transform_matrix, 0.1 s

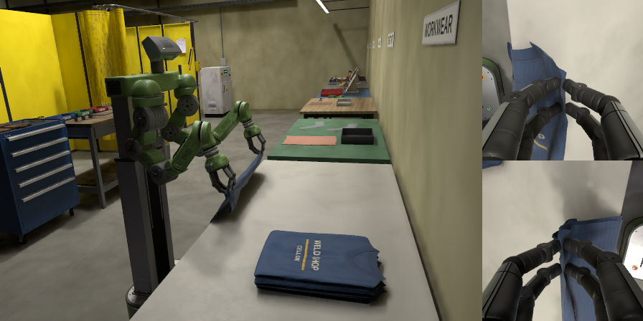R 445 -284 939, 37 1 -93, -93 -1 -37, 0, tips 18 -7 147, 18 8 148, -18 9 147, -18 -7 148. L 445 298 939, 37 1 -93, 93 1 38, 0, tips 17 6 148, 18 -10 149, -18 -7 148, -18 10 148. Base. Camera 886 -1575 1448, -27 92 -28, 96 27 -5
right matrix: 0.013 -0.928 0.372 0.445 -1.000 -0.012 0.006 -0.284 -0.002 -0.372 -0.928 0.939; gripper: 0.000; thumb: 0.018 -0.007 0.147; index: 0.018 0.008 0.148; middle: -0.018 0.009 0.147; ring: -0.018 -0.007 0.148
left matrix: -0.015 0.927 0.375 0.445 1.000 0.013 0.008 0.298 0.003 0.375 -0.927 0.939; gripper: 0.000; thumb: 0.017 0.006 0.148; index: 0.018 -0.010 0.149; middle: -0.018 -0.007 0.148; ring: -0.018 0.010 0.148
base: 0.000 0.000 0.000

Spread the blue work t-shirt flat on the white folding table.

right matrix: 0.012 -0.927 0.374 0.442 -1.000 -0.010 0.007 -0.285 -0.002 -0.374 -0.927 0.940; thumb: 0.018 0.019 0.132; index: 0.018 -0.030 0.122; middle: -0.018 -0.028 0.123; ring: -0.018 0.030 0.122
left matrix: -0.017 0.926 0.378 0.443 1.000 0.014 0.009 0.297 0.003 0.378 -0.926 0.941; thumb: 0.019 -0.022 0.130; index: 0.018 0.031 0.121; middle: -0.018 0.032 0.121; ring: -0.018 -0.029 0.122
base: 0.029 0.000 0.000
